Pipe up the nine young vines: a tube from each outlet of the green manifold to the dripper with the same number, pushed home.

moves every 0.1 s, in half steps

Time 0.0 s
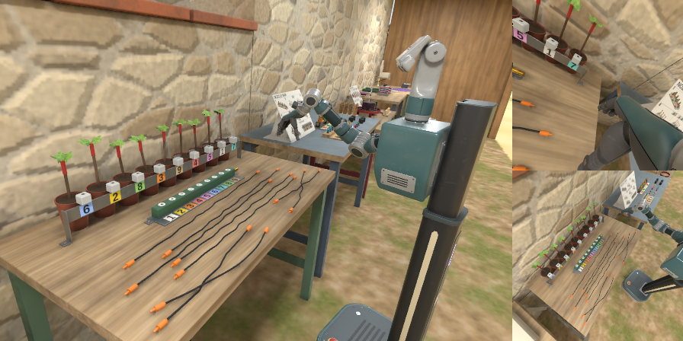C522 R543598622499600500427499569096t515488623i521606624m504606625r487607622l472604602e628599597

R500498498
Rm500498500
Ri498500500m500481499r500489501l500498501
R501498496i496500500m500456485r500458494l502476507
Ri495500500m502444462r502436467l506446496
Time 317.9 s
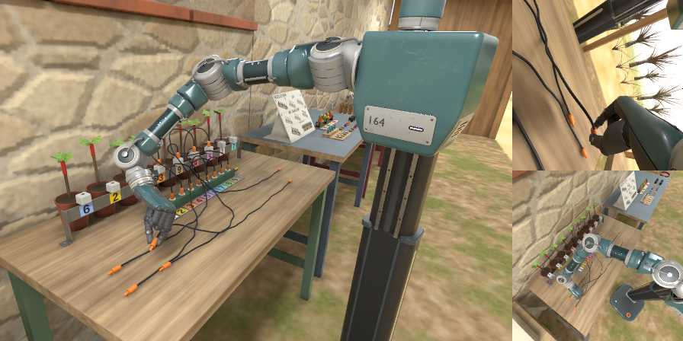C522 R440617422492589455598499480001t514535624i516558626m507545563r490542556l478541551e471522482

R487452554558462494500t503518494i503482493
R487452554557464498500t503520493i504480492
R489452553556462503500
R489454555555462507500
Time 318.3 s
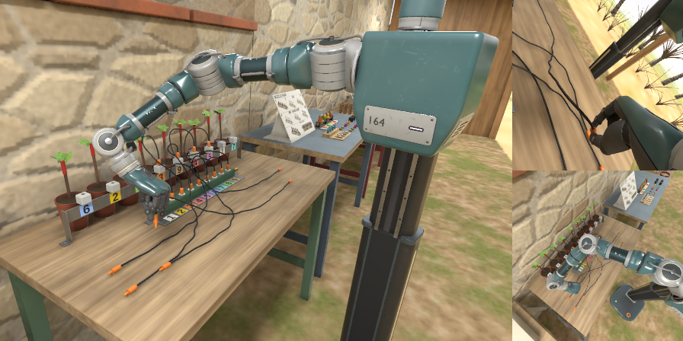C522 R437607435500600492600501506000t513537624i522557627m507545563r490542556l478541551e468518476

R491458557553460507500e486482474
R492464559547456509500t507517494i497480491
R492472561541450512500
R493482565533446511500t509516494i494479490
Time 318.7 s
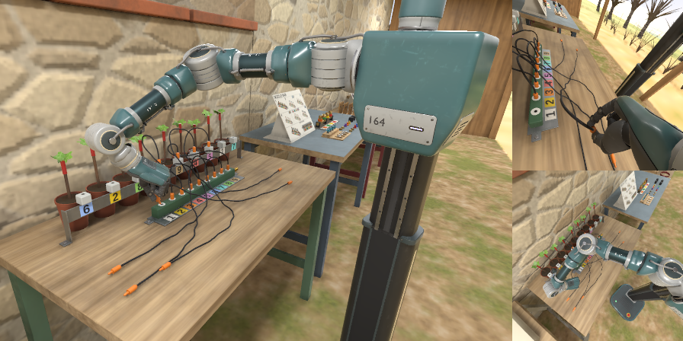C522 R433600449489596524593502537000t511541623i530553625m507545563r490542556l478541551e467514475

R494490569525442511500t506513495i490486494
R492494571521438512500
R493494573517436515500t508509498i496486495
R493494573516438517500t508508498i498487495r500501499
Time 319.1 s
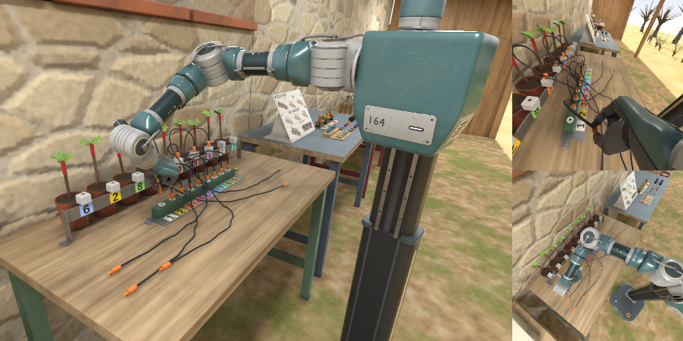C522 R430598464468590529569501573000t508539623i519558627m507545563r490542556l478541551e471512484

R493496575514438518500t507510498i499484494
R491498575512438518500t505514496i502481493
R491500573508440519500t503517494i503480492
R493510565506448517500t502520493i503479491
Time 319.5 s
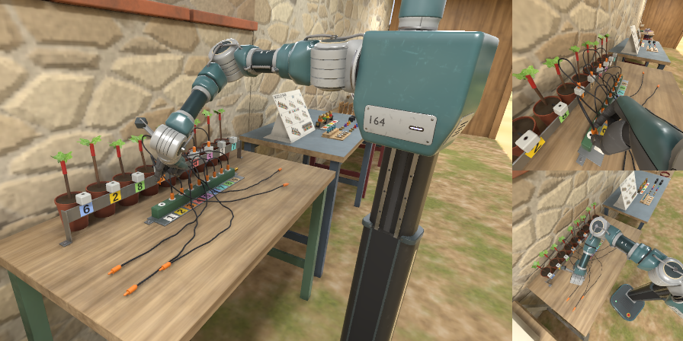C522 R427598479446583517531500595000t510536624i518557626m507545563r490543556l478541551e482510499

R495524552505456515500
R497546533502470512500i497484493
R498562521501482506500t511514495i494486493
R498568509500492502500
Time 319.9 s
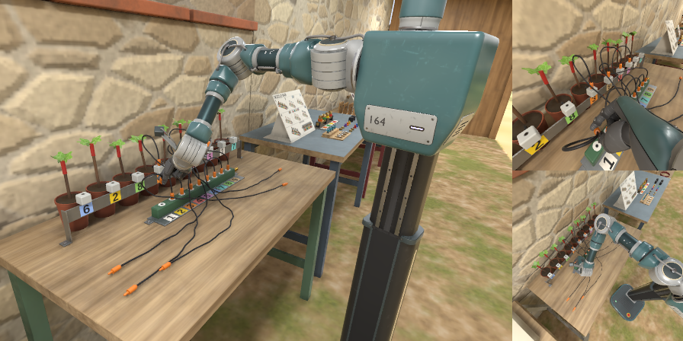C522 R426607487437578505508500600000t499545620i518552625m507545563r490543556l478541551e485510502

R498562502t517510498i502484493
R502548500
R504530499
R504514501t517509499i500489495
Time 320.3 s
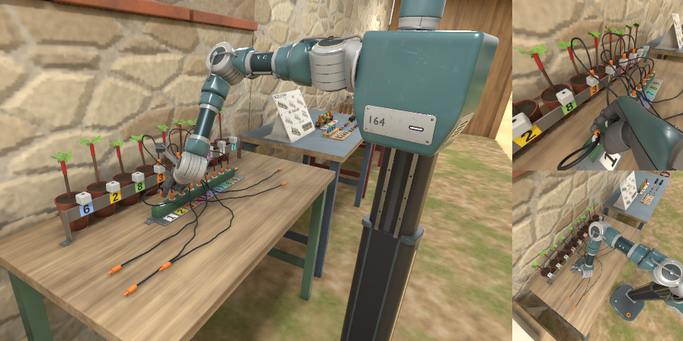C522 R425617487437577505507500600000t500544620i520549624m507545563r490543556l478541551e479513495

Rt516503501i498495498l500501500
Rt515501502i497496499
hold
hold
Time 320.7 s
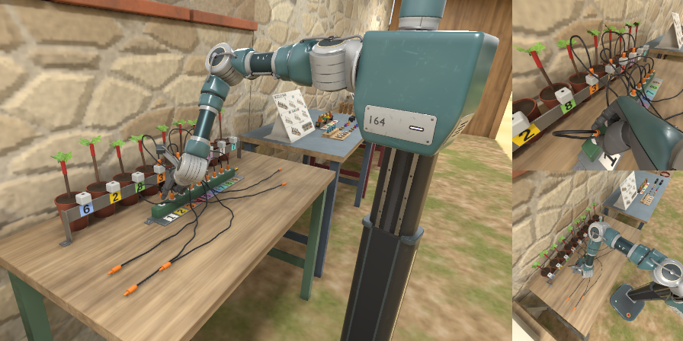C522 R425618487437578505507500600000t504537623i517555626m507545563r490543555l478542551e479514495

Rt510510498r500500501l501499500
Rt505512497
hold
hold
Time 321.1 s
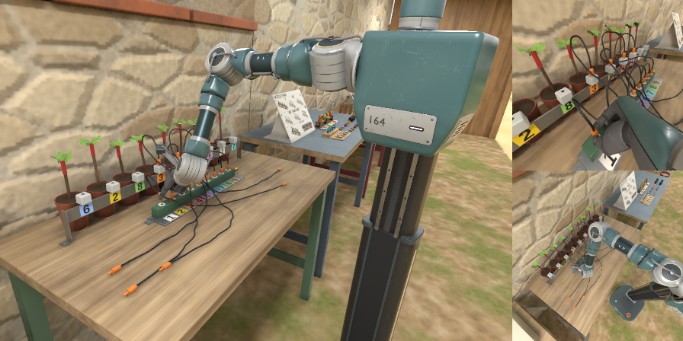C522 R425618487437578505507500600001t508535624i516556627m507545563r490543556l478541551e479514495

hold
hold
hold
hold
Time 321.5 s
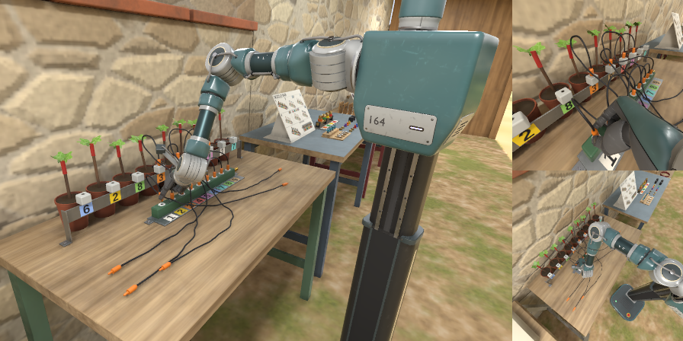C522 R425618487437578505507500600001t508535624i516556627m507545563r490543556l478541551e479514495

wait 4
R504490499
R504482499
R507470494500504498500
R514464487499510496500
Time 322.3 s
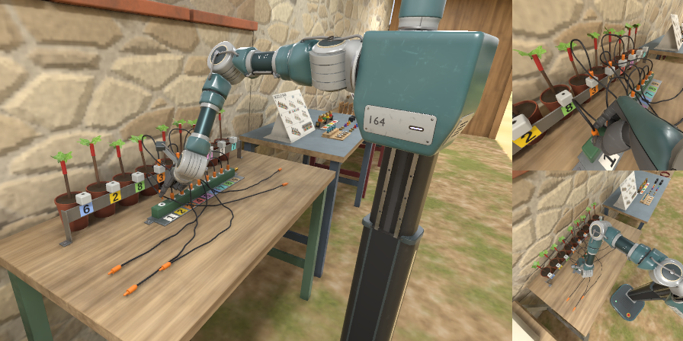C522 R426615487438578505508500600001t508535624i516556627m507545563r490543556l478541551e481512497

R525462472498522490500
R537468462496534482500
R546476447493546477500t503514496i502487495
R555484440490554473500t503515495i503485494
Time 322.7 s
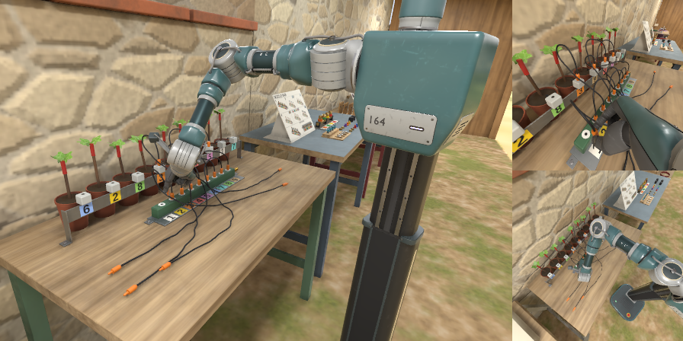C522 R433608480449585516530501595001t507535624i516556626m507545563r490543556l478541551e480512497

R560490434486560472500t502517494i503483493r500500499
R560492436484560473500t504519494i503483493
R561494438480558473500t505519494i502483493
R560498443474556473500i502483493
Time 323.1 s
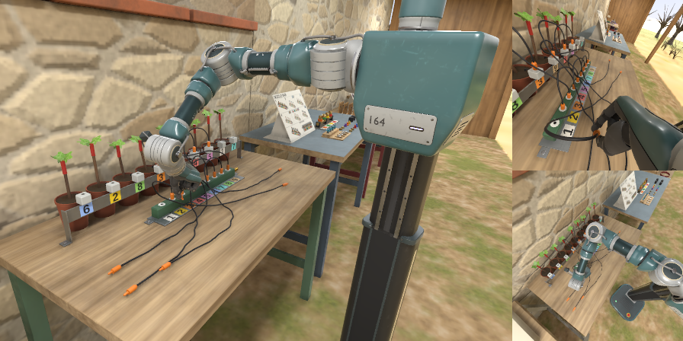C522 R446607467475594521566501575000t500539622i518551625m507545563r490543556l478541551e476513491

R556502447468552472500t517517496l500501500
R554508454461548471500t518515497
R551512459455544473500
R551516461452540473500
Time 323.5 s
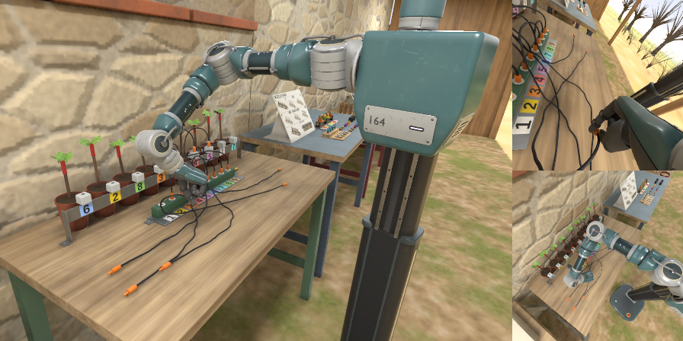C522 R458609457499600500588501548000t501549619i523547624m507545563r490543556l478542551e477512493

R549516461448538474500
R551518461446538478500
R551520461445540483500
R553520462446540485500
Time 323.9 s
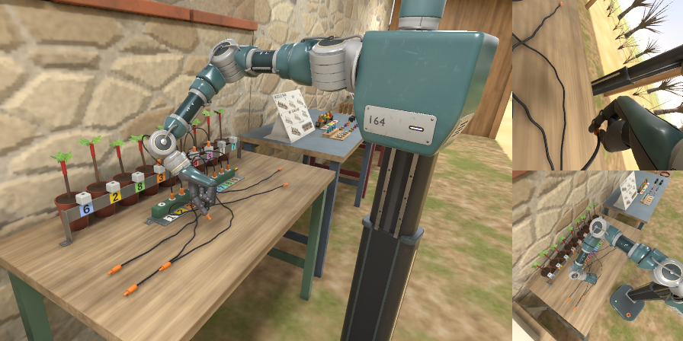C522 R468612447510592462597499523000t501549619i523547624m507545563r490543556l478542551e481511498

R548518467449536490500
R541516471456532497500
R530514479467524499500
R522510487480514500500
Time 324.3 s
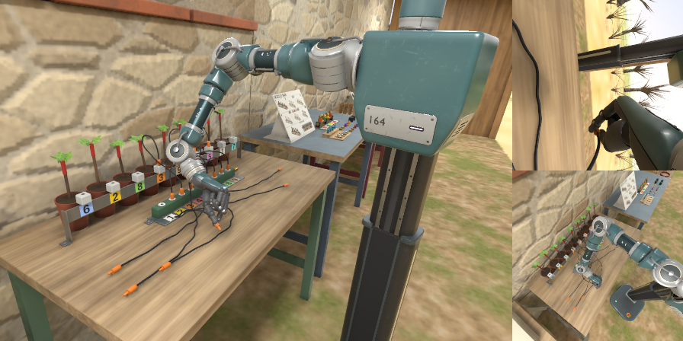C522 R476615439503575434600498501000t501549619i523547624m507545563r490543556l478542551e483510500

R511504496490506500500t514505500i496491495
Rt514500502i495496498
R502500500t514498503i496497498
hold
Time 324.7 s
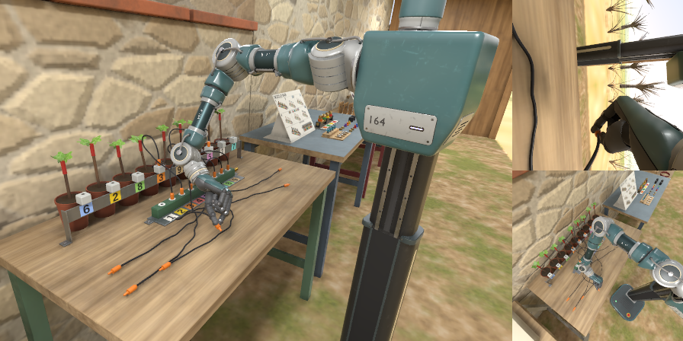C522 R477615438501572431600498499000t497544620i518549624m506545563r490543556l478542551e483510500

Ri500495498
hold
hold
Rt510512498
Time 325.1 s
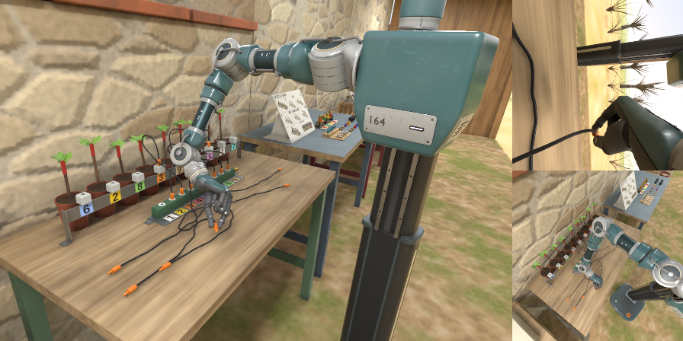C522 R477615438501572431600498499000t505535624i516554626m507545563r490543556l478542551e483510500

hold
R502504500t505514497
R502518500500502500500
R504538499
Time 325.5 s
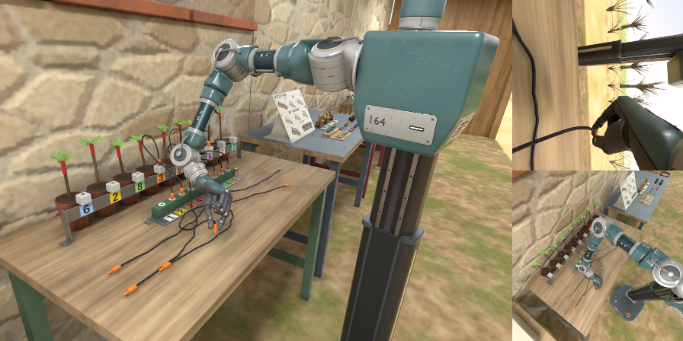C522 R477617438501572431600498499001t506534625i516554626m507545563r490543556l478542551e482511499

R502562502
R502572500
R502568500t506514496i502488496
R502552500t506513496i502489496
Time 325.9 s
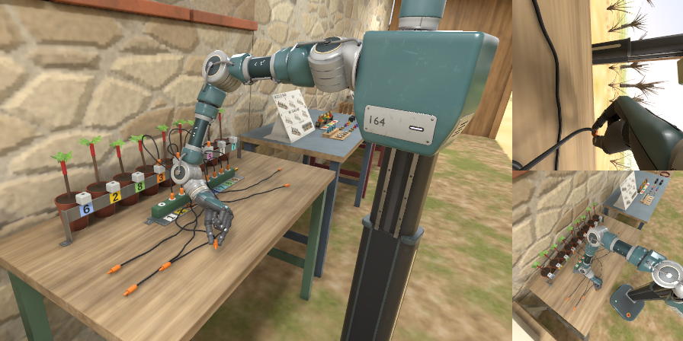C522 R477631438501572431600497498000t505534625i516554626m507545563r490543556l478542551e476520491

R502534500t506513497
R502516500e490512482
R504506499
R502500500
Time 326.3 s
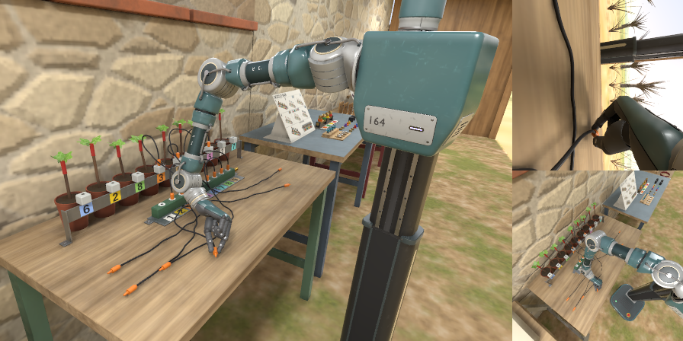C522 R477636438500572431600498498000t505534624i517553626m507545563r490543556l478542551e474523487

hold
hold
hold
hold
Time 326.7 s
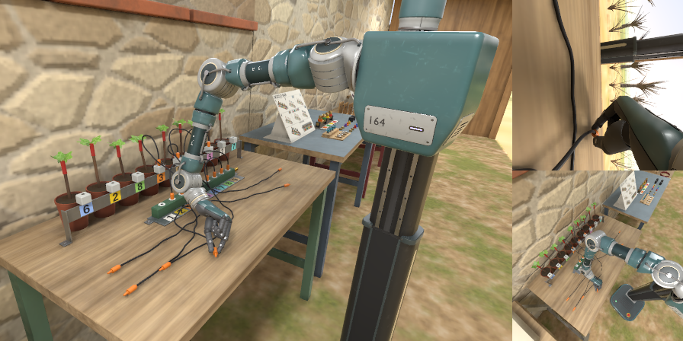C522 R477636438500572431600498498000t505534624i517553626m507545563r490543556l478542551e474523487

Rt504508498i501495498
Rt501501500i500499500
Rt500499500i500501500
Rt500498500i499501500
